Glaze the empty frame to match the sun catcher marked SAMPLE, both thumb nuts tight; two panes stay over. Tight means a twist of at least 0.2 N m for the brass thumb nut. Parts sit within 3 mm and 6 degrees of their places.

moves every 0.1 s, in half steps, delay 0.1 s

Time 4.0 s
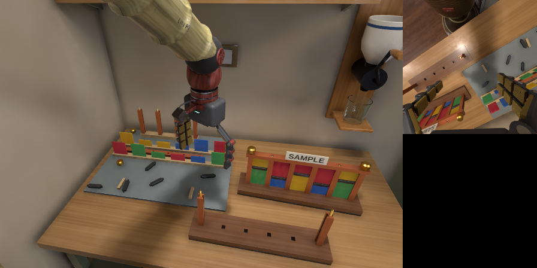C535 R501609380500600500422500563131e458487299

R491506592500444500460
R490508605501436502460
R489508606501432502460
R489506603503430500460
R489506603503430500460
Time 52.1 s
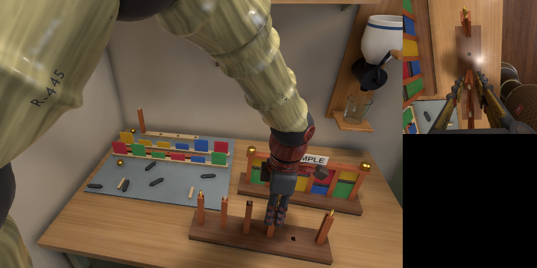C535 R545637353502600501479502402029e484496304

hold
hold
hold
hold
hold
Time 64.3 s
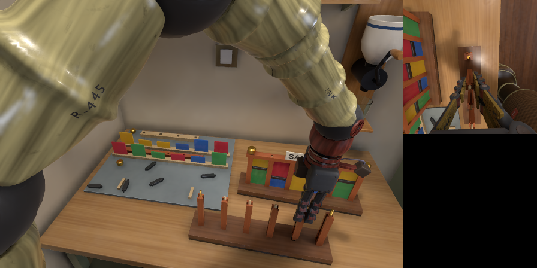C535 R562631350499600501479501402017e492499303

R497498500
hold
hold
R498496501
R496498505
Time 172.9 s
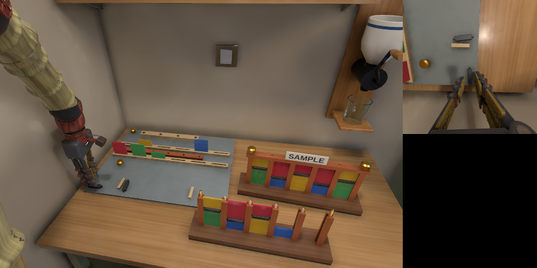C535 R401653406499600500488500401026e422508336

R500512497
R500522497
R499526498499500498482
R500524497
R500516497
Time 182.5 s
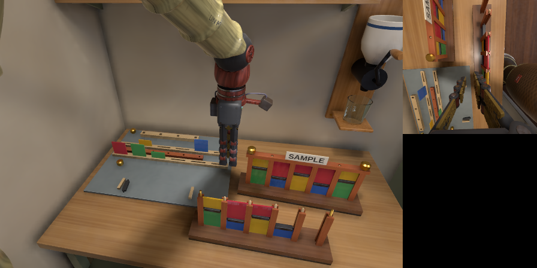C535 R514608380502600499479500402020e463487303

R392520573
R392520573502498503500
R391522571
R390522572
R390520572
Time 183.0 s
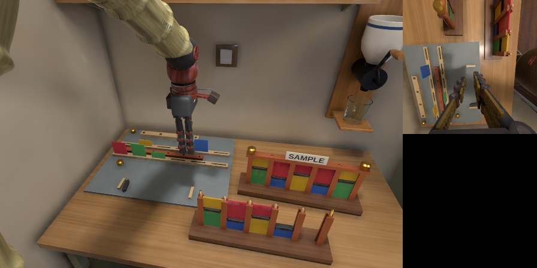C535 R485614400501600500480500402020e456491314

R391520574
R392520573
R392520573
R392520573
R391522571
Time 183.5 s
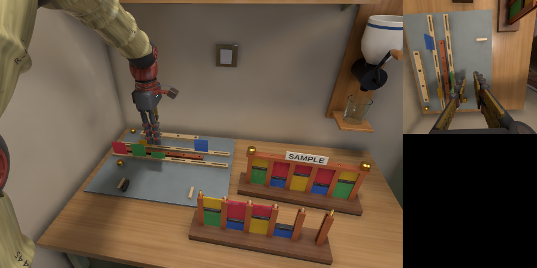C535 R457620420501600500480500402020e447498329

R390522572503498500500
R391522574
R392522573
R396524571
R403530563
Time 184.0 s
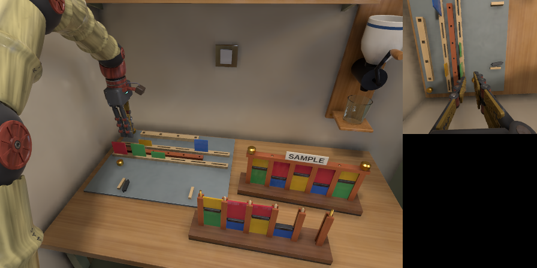C535 R428626440501600500481500402020e435510346

R432544543
R466556521
R489548505
R499532498
R499514496
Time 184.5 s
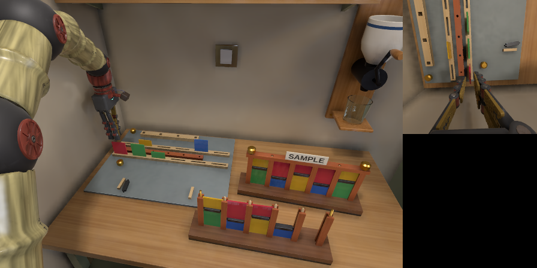C535 R413638451501600500481500402020e427522356

R499504496501500502500
R499496498
hold
R500496497
hold
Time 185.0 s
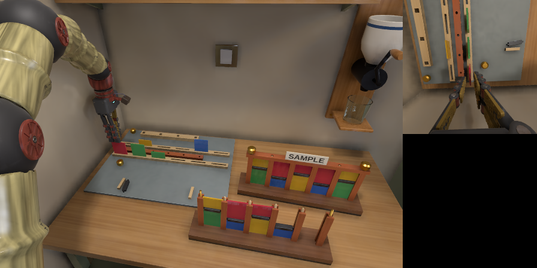C535 R413640451500600501481501402020e428523356

R501496494
hold
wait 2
R502504496
R502512496
R501526494
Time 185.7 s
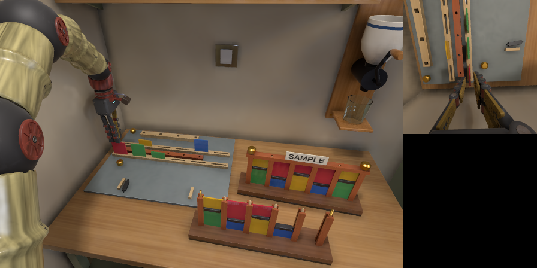C535 R413640450500600501481501402020e428523356

R500534497500498500480
R500532497
R500520497
hold
R499498496
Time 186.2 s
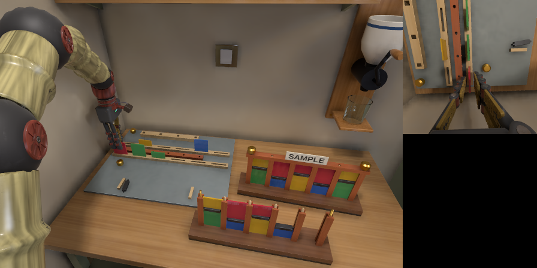C535 R413648450500600500482500402020e427527359

hold
hold
R500496497
hold
hold
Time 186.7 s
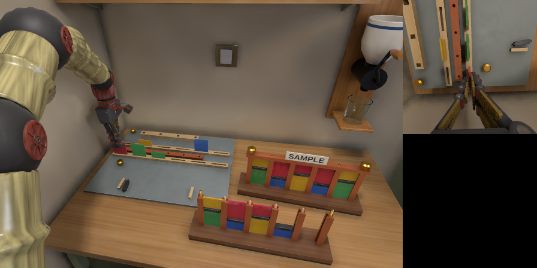C535 R413649450500600500482500402004e427527359

R500482497
R500462497
R500430497
R504406492
R522396480
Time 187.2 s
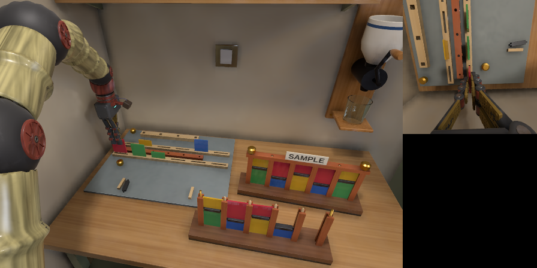C535 R413642450500600500482500402004e428523357

R547406462
R576430444
R598452431
R609472421497502500500
R610480420
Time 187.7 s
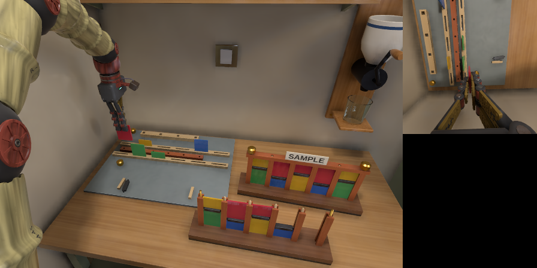C535 R428621440500600501482501402004e436507343

R610486420
R609486421
R610486420
R612484419
R612484419
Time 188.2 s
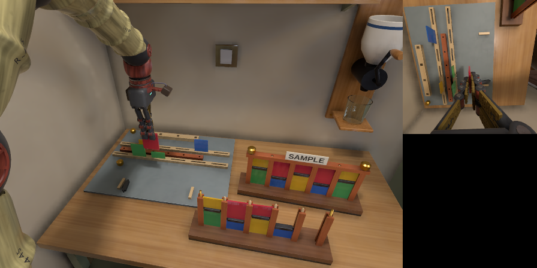C535 R457618419500600501481501402004e448496327

R610486420499502498500
R610486420
R611486422
R613486421
R612486419
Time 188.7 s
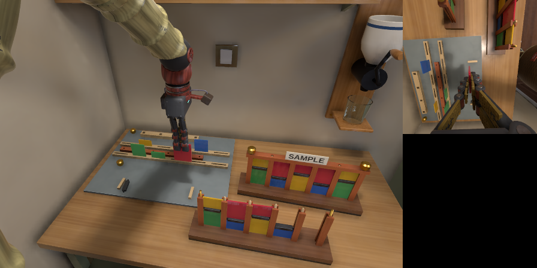C535 R486614399500600501480501402004e457490313

R612484419
R610486420
R610486420
R612486419
R613486421499502498500
